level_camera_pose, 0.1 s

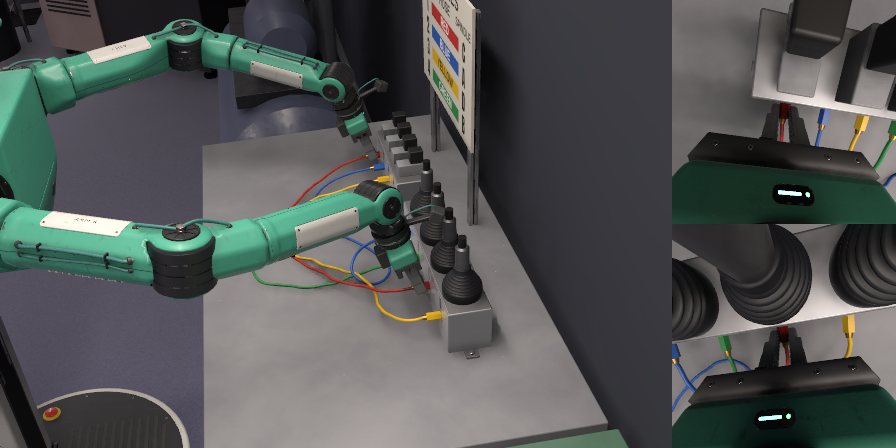R 76 983 1236, 33 94 5, 14 1 -99, 15. L 5 982 1756, 33 94 4, 14 0 -99, 15. Base. Camera 1035, -5 56 83, 100 8 0
R519746559533594505514501401015 L501746689533594504514500401015 B500500500

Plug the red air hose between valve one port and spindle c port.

R519746559533594505514501401000 L501746689533594504513500401000
